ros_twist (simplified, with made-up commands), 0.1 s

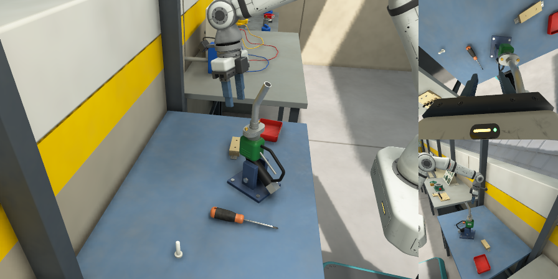R 591 9 343, -19 8 -98, -37 -93 -1, 47. Base. Camera 448 816 744, 22 -81 -55, -97 -26 0

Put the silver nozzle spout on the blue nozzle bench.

twist: {linear: {x: -0.127, y: -0.113, z: 0.167}, angular: {x: -0.24, y: -0.34, z: -0.29}}
gripper: {position: 0.047}
cmd_vel: {linear: {x: 0.000, y: 0.000}, angular: {z: 0.00}}
